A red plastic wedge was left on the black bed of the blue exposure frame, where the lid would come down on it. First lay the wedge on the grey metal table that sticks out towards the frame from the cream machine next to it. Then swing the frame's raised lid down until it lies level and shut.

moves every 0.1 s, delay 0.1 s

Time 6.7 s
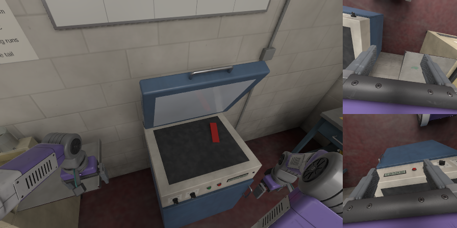C544 R606685318500600500404500471094e577571276 L432647311500600500404500471094e430564240

hold
R500502500 L500502500
R500507500e500507500 L500507500e500507500
R500514500e500514499 L500514500e500515500
R500520500e500520500 L500520500e500520500
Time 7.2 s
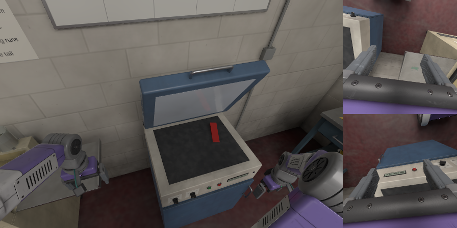C544 R606685318500600500404500471094e577571277 L431647311500600500404500471094e430563241

R500524500e501522502 L500524500e500521501
R500526500e502523503 L500526500e500521502
R500524500e501522502 L500523500e500521501
R500521500e500521500 L500521500e500521500
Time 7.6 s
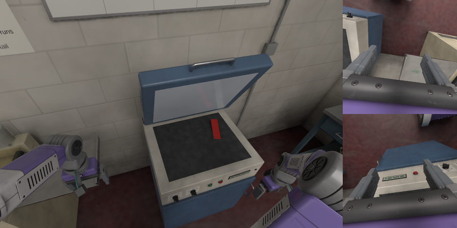C544 R606687318500600500404500471094e577572277 L431649311500600500404500471094e430564241

R500520500e499520499 L500520500e500521500
R500519500e499520499 L500520500e500521500
R500519500e499520499 L500520500e500521500
R500521500e500521500 L500521500e500521500
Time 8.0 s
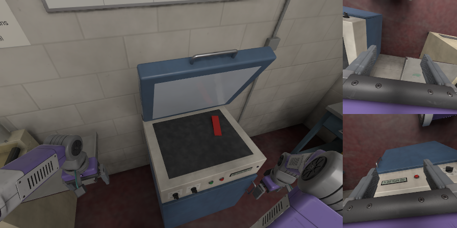C544 R606686318500600500404500471094e577572277 L432649311500600500404500471094e430564241

R500521500e500521500 L500521500e500521500
R500521500e500521500 L500521500e500521500
R500521500e500521500 L500520500e500521500
R500518500e499520498 L500518500e500521499
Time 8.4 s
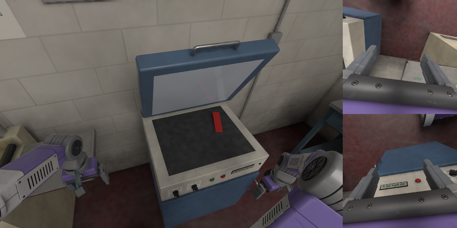C544 R606687318500600500404500471094e577572277 L431649311500600500404500471094e430564241

R500512500e498517496 L500512500e500519498
R500505500 L500506500
L500501500
hold
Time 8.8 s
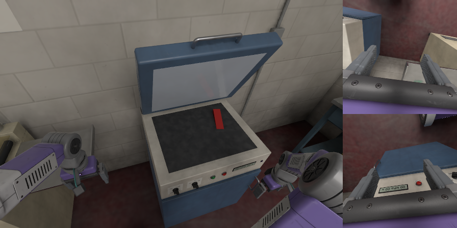C544 R606685318500600500404500471094e577571276 L431647311500600500404500471094e430564240

hold
hold
R496501515504501501480 L497501495
R493501531508503501500 L494501490
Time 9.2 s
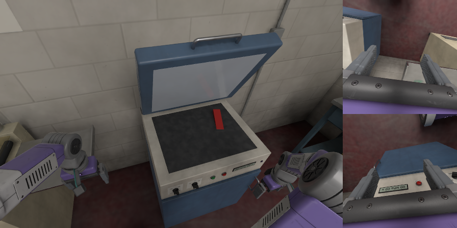C544 R606685319500600501404500472094e577571276 L431647311500600500404500471094e430564240

R490501544511504501500 L491501488
R488500551513504502500 L490501486
R487499554514504502500 L490500485
R487498555514504502500 L489500483
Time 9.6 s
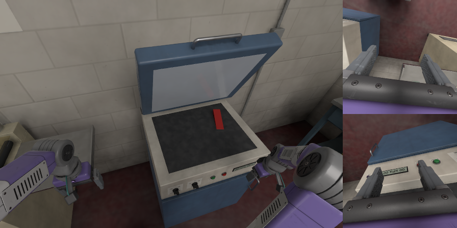C544 R600685341498598520402502478074e578575282 L427647305500600500404500471094e429564234

R487498556514505502500 L488500482
R487499555514505502500 L487500481
R487499555515504501500 L487500481
R487498555515505501500 L488500481
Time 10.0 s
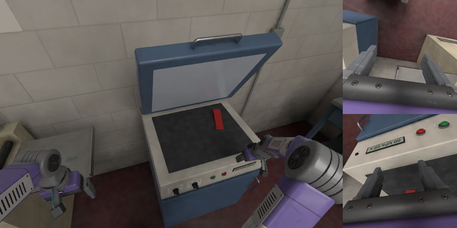C544 R595685365497592539401504485074e579579290 L422647297500600500404500471094e428564226

R487498555515505502500 L489500483
R487498555514504502500 L489500484
R488498555514505502500 L490500485
R487497555515505502500 L491500486
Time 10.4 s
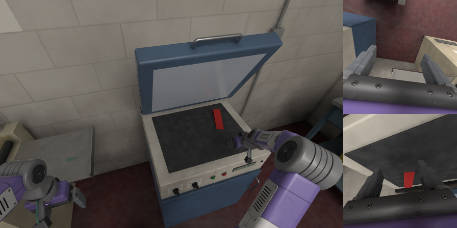C544 R590684386498583555400503492074e580585297 L417647290500600500404500471094e428564221

R488497553514505502500 L491501487
R489497551513504501500 L492500488
R490498546512503501500 L493500490
R492498539511503501500 L494500491
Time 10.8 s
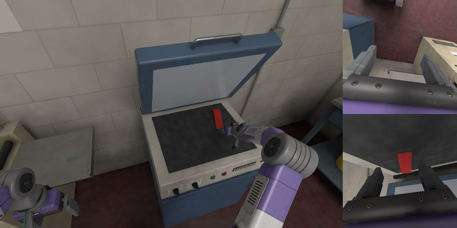C544 R585683410500570572400501499074e579596309 L414647285500600500404500471094e429565215

R494498531509503501500 L495500492
R494498524507502501500 L495500493
R497499513504501500500
R500500504502501500500 L499500498
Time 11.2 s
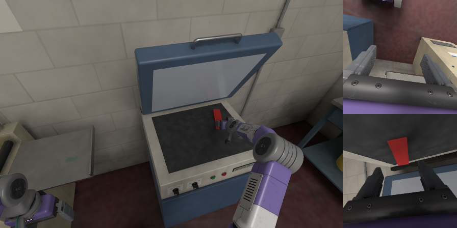C544 R582682421502562578400500503074e578602314 L412647282500600500404500471094e429565213

hold
hold
R499505512
R499512525
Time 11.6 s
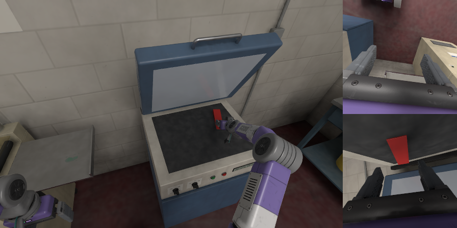C544 R583682421502562579400500503074e578602314 L412647282500600500404500471094e429565213

R499519533500499500500
R501521534
R501522529
R500522522
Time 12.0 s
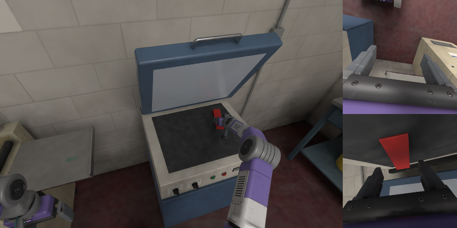C544 R582691436501562579400500502074e573620324 L412647282500600500404500471094e429565213

R500519515
R500514511
R500507506
hold
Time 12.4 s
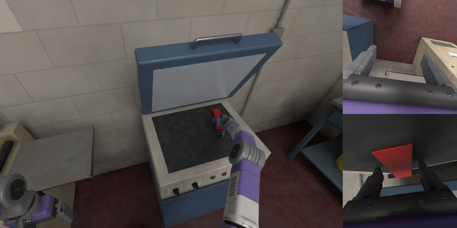C544 R582698441502562579400500502074e570630328 L412647282500600500404500471094e429565213

R500500500
hold
R500500500500500500460
R500500500500500500460
R500500500500500500460
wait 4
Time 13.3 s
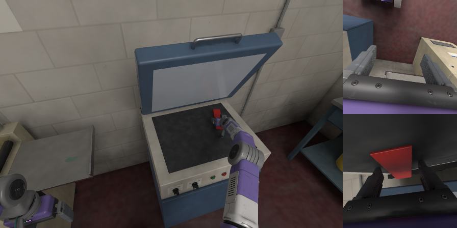C544 R582698441502561579400500502074e570630328 L412647282500600500404500471094e429565213

R500500500500500500460
R500500500500500500460
R501500500500500500490
R501498500500500500490
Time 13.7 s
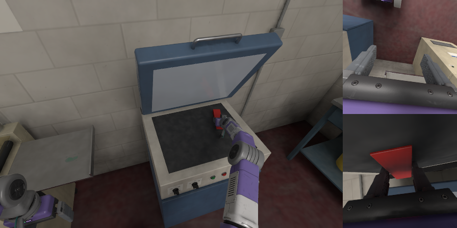C544 R582698441502561579400500502047e570630328 L412647282500600500404500471094e429565213

R500488500500500499490
R499474500
R497461499500500500500
R492455497500499501500
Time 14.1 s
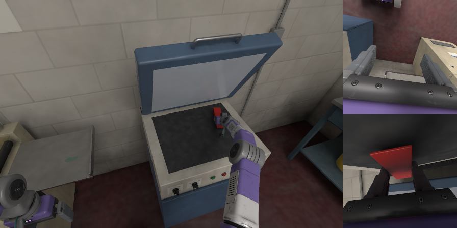C544 R582693441502561579400501502047e569626327 L412647282500600500404500471094e429565212

R480459492500498500500
R465468487500496500500
R454482483500494500500
R450494481499494500500
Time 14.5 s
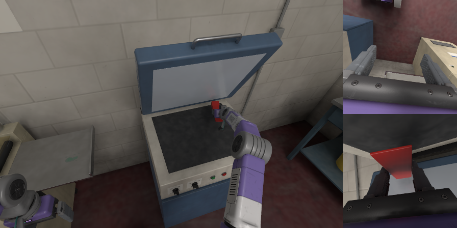C544 R571675437499561579400500498047e565606322 L412647282500600500404500471094e429565213

R448500480499494500500
R448500480500494500500
R448500480500493500500
R448500480500493500500 L500500500
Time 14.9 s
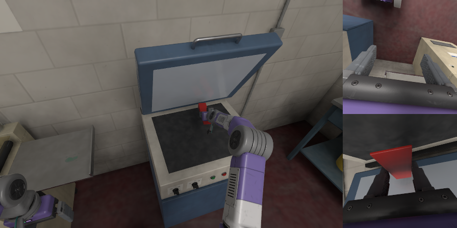C544 R552674430492562578400500490047e560598320 L412647282500600500404500471094e429565213

R448500480500494500500
R447500480500494500500
R448500480500494500500
R448499480500494500500
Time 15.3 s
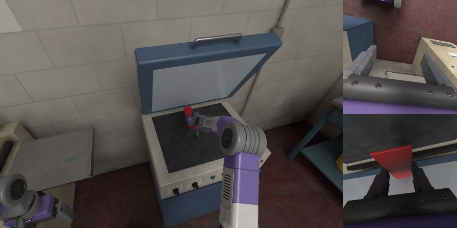C544 R527674420484561577402500480047e549591317 L412647282500600500404500471094e429565213

R448500480500494500500
R448500480500494500500
R448500480500494500500
R448500480500493500500
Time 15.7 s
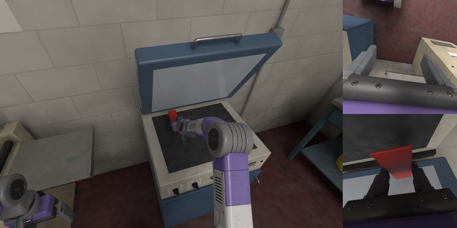C544 R507674412478562576404500472047e540588316 L412647282500600500404500471094e429565213

R448500479500493500500e477498495
R448500480500494500500e475499495
R448500480500494500500
R448499480500494500500
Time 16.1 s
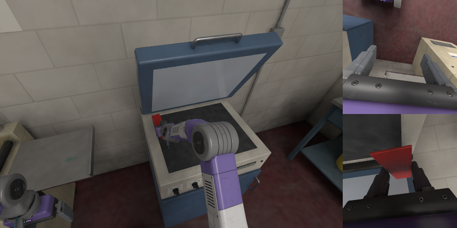C544 R482674403470562573407500462047e526586313 L412647282500600500404500471094e429565213

R448500479500494500500
R448500479500494500500
R448500479500493500500
R448500479500493501500
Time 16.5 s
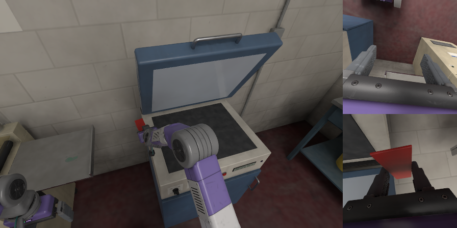C544 R459674394464562570411501454047e512587308 L412647282500600500404500471094e429565213

R448499480500494501500
R448499479500494500500
R448499479500494500500
R448500479500494500500
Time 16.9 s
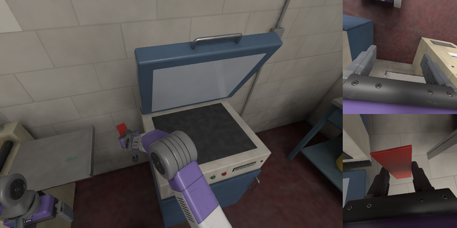C544 R437674385457562566416500445047e498590302 L412647282500600500404500471094e429565213

R448500480501494500500
R448499479501494500500
R448499479500494500500
R449499479500494500500
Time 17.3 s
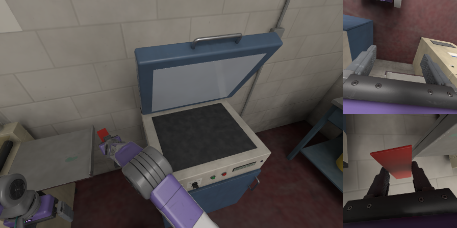C544 R414674376452562562421500438047e482597292 L412647282500600500404500471094e429565213

R449500479500494501500
R449500480501493501500
R448501480501493500500
R450504480500494500500
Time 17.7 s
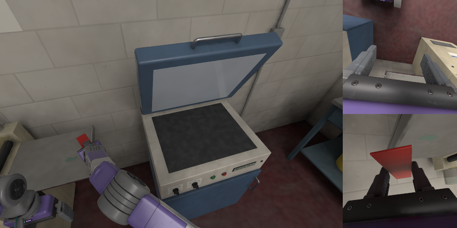C544 R395674369446562558427500432047e473606285 L412647282500600500404500471094e429565213

R458516482500495500500
R469527487500496501500
R483532494
R493531498
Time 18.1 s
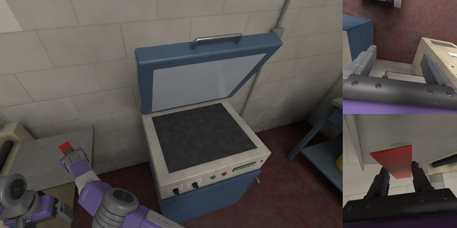C544 R376682361442562553432500426047e465628283 L412647282500600500404500471094e429565213

R498525500
R500519501
R500509501
R501503501
